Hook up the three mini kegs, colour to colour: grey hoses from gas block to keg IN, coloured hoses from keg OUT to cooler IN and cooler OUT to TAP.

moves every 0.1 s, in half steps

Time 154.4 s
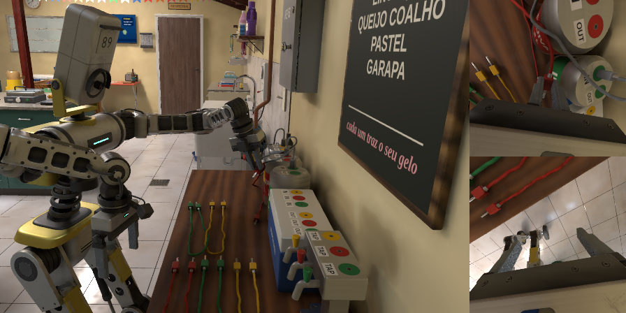C516 R436615427500600500473500404110e375535397 L521595540538592506579471446017e469570597

L528454526527522482500
L529454528526522485500e496466506
L529454528526522485500
L531454527525522483500
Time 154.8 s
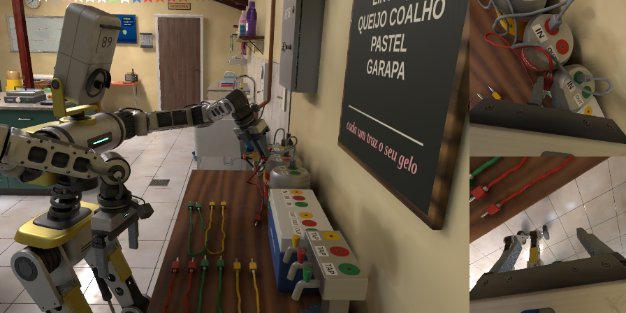C516 R436615427500600500473500404110e376534397 L528585546551585516564475428017e468563598

L532456524525522483500
L534462523525522483500
L537470522525522483500
L542478522527522482500
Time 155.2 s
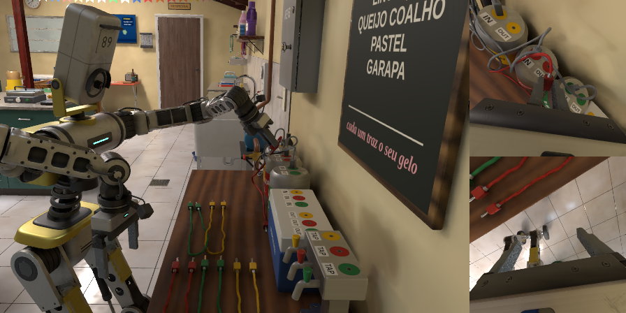C516 R436615428500600500473500404110e376534397 L536578552564574522548484414017e467559600

L546488520527522482500
L548496516526522485500
L547502515524520486500
L544506512520516486500
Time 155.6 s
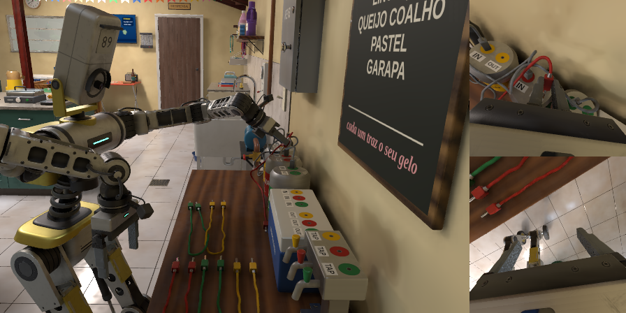C516 R436615427500600500473500404110e376534397 L546577555575561524533496406017e467560601

L530506507513512491500
L518502505508508494500
L509502505
hold
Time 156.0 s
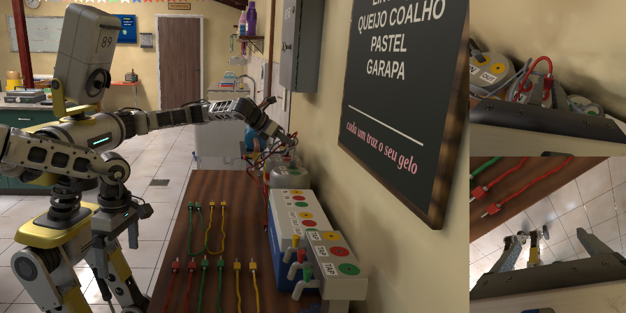C516 R436615427500600500473500404110e376534397 L550577556579557523528500404017e467561602

hold
L500500500
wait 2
L500502500503500492500
L500502500506500481500
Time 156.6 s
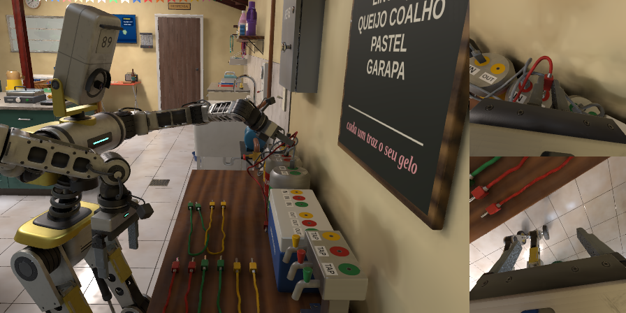C516 R436615427500600500473500404110e376534397 L549578556581553524528500404017e466561602

L497504499506500477500
L497502499505502478500e495504512
L497502499505502479500
L498500501507500479500
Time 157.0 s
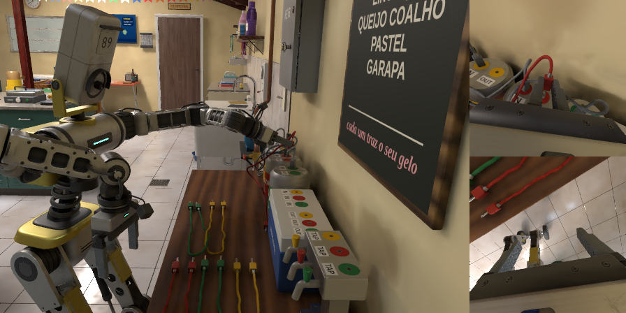C516 R436615428500600500473500404110e375535397 L549578556589537526528500404017e465563605

L497502499507500479500
L497504499505500479500
L497502499505500478500
L497502499505500479500
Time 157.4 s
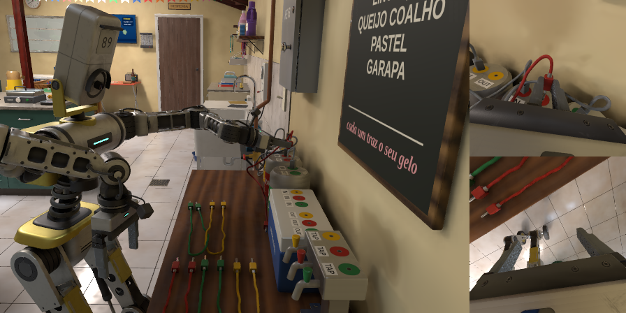C516 R436615427500600500473500404110e375535397 L548579556594521527528500404017e465566606

L497510499505500487500
L500516500
L500518500
L503516501
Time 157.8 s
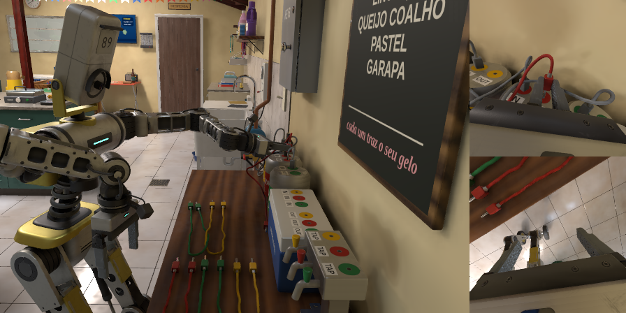C516 R435615427500600500473500404110e375535397 L548581556595516527528500404017e465568606

L506512504
L511512504
L508512503
L503506501
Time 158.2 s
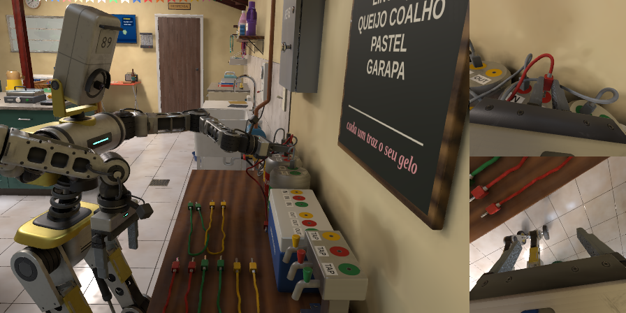C516 R435615427500600500473500404110e375535397 L549583556595517527528500404017e465569606

L500506500
hold
hold
L500500500
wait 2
L500510500499500503500
L500520500
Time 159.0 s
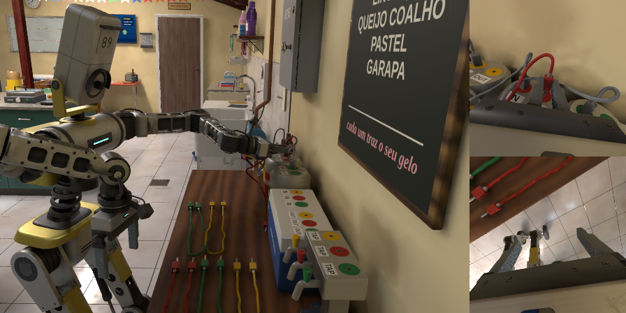C516 R435615427500600500473500404110e375535397 L549584556595517527528500404017e465570606

L500530500500500504500e500502500
L501536502502500508500
L501540502501500511500
L504548503
